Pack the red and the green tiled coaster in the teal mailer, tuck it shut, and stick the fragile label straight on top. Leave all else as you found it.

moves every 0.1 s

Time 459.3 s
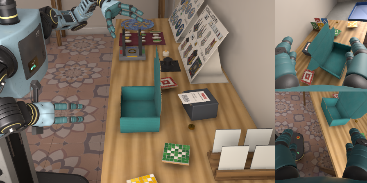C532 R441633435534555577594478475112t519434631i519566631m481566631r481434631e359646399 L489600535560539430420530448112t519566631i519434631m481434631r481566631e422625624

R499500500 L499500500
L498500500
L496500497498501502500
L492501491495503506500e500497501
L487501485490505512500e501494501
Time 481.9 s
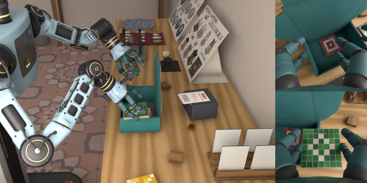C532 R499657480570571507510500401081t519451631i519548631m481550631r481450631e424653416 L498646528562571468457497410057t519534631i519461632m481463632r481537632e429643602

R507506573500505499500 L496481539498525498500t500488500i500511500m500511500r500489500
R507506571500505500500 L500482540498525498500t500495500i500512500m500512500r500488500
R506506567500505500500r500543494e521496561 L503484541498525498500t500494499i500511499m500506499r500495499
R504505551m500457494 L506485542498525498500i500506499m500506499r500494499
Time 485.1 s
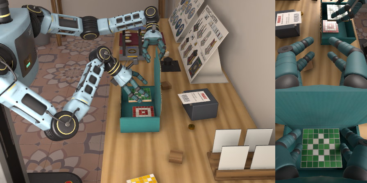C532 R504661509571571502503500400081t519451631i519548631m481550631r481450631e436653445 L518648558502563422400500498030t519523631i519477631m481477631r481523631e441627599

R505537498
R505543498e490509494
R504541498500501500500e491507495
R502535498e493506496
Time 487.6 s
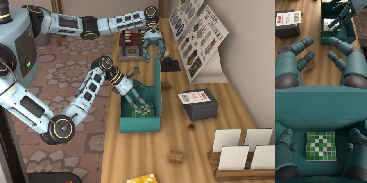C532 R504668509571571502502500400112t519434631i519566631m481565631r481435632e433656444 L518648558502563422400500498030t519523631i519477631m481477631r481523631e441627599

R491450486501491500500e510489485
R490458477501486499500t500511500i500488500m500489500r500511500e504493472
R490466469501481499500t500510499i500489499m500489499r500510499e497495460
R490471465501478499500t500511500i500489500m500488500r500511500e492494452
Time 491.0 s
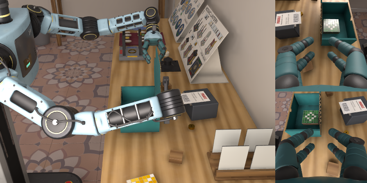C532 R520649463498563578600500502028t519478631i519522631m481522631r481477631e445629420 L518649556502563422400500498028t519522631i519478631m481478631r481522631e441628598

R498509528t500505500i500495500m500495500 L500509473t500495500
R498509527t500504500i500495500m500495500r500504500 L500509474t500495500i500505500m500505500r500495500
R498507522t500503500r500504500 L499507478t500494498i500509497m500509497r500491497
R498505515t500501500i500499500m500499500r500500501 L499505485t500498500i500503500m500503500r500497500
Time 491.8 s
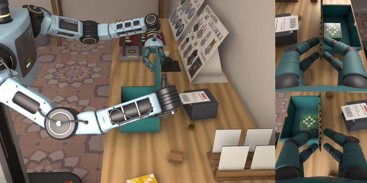C532 R520653474499563578600500502010t519486631i519513630m481513630r481485630e445633423 L518653545502563422400500498010t519514631i519488630m481488630r481512630e442631595

Rt500504501i500497501m500497501r500503501 L499499500t500496500i500502501m500502501r500498501
Lt500495500
Rt500505500i500496500m500496500r500505500 Lt500495500i500505500m500504500
Rt500506500i500495500m500495500r500506500 Lt500496500i500505500m500505500r500496500
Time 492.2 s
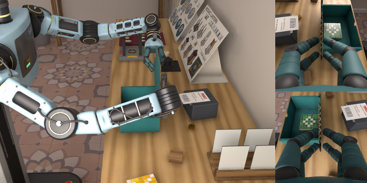C532 R520653474499563578600500502005t519490632i519511631m481511631r481488631e445633423 L518653545502563422400500498005t519510631i519489631m481489631r481511631e442631595

Rt500506500i500495500m500495500r500506500 Lt500495500i500505500m500505500r500495500
Rt500501499i500495500m500495500r500505500 Lt500495500i500505500
Rt500506497i500492497m500492497r500508497 Lt500501500i500499500r500495500
Rt500517490i500477486m500477486r500522486 Lt500495497i500509496m500509496r500492496
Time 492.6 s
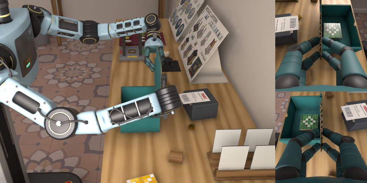C532 R520653474499563578600500502000t519492631i519508632m481507632r481492632e445633423 L518653545502563422400500498001t519508631i519491632m481492632r481508632e442631595

Rt500526484i500466474m500466474r500534474 Lt500484491i500525485m500524486r500477486
Rt500527483i500464471m500464471r500537471 Lt500476485i500536474m500535474r500466475
Rt500526483r500536472 Lt500475484i500537471m500537471r500464472
R498499499500501500500 L498499500500499500500
R498499499500503500500r500535472 L497499500500497500500m500536472
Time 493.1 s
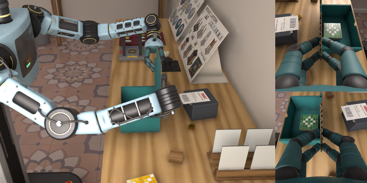C532 R520653474499563578600500502000t519494630i519506631m481506631r481494631e445633423 L518653545502563422400500498000t519506630i519493630m481494630r481506630e442631595

R496499500500508500500 L495499500500492500500
R493499500500514500500 L493500500500486500500
R490499500500519500500 L491500499500480500500e475516524
R489499501500523500500 L489500499500477500500
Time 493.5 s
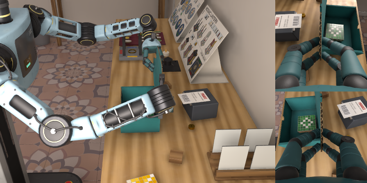C532 R519653474509563577599500489000t519494630i519506631m481506631r481494630e440638419 L517653545512563423401500484000t519506630i519494630m481494630r481506630e436635600

R489499502500524500500 L488500498500476500500
R489499503501525500500 L488500497500475500500
R489499503501525500500 L489500496500475500500
R489499504501525499500e476511483 L489500495499475500500
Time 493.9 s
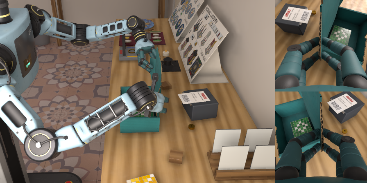C532 R516653474530563571592499461000t519494630i519506631m481506631r481494630e431645413 L514653544533563430409501458000t519506630i519494630m481494630r481506630e427639608

R489500505501525499500e478509486 L489501495499475499500
R489500505501525499500e480509490 L490501494499475499500
R489500506501524499500 L490501493499475499500
R490500507501524499500 L491501493499475499500
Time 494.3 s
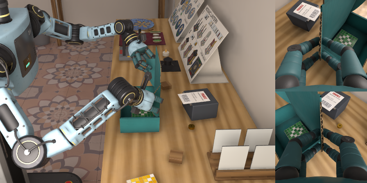C532 R513653476550563560578498437000t519494630i519506631m481506631r481494630e424648409 L512653543552563442425501434000t519506630i519494630m481493631r481506630e420641612

R491500507501525498500 L491501492499475498500
R491500508502525498500 L492502491499475498500
R492501509502525498500 L492502491498475498500
R493501509502525498500 L493502491498475498500
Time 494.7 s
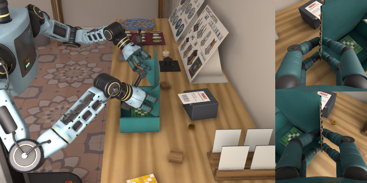C532 R511653478566561544557497418000t519494630i519506631m481507631r481494630e420652410 L509653541567561459446502416000t519506630i519494630m481493631r481506630e418645611

R493501509502525497500 L494502490498474497500
R493501509502525497500 L494502490498474496500
R493502510502525496500 L494503490498475496500
R494502510503525495500t500525484m500464470r500534473 L494503490498475495500
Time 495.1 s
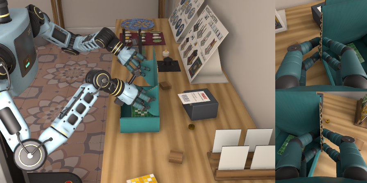C532 R509654480578558525532498405000t519494630i519506631m481507631r481494630e419658418 L507653538579558478472502404000t519506630i519494630m481493630r481506630e418651603

R493503510503524494500 L494504490497475494500
R493504510503523492500e495515529 L494504490497476492500
R491505510504521489500e491514524 L493506489497478489500
R490508509504519486500e486513519 L491508490497481485500
